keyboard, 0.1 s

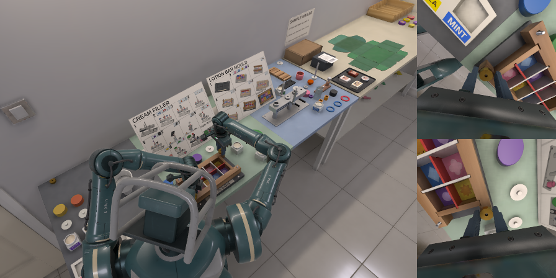R 17 982 825, 0 100 0, -57 0 82, 28. L -110 981 574, 0 100 -1, 27 1 96, 36. Base. Camera 1056, -3 73 68, 100 5 0

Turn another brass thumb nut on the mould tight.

R> e9 x8 L> x14
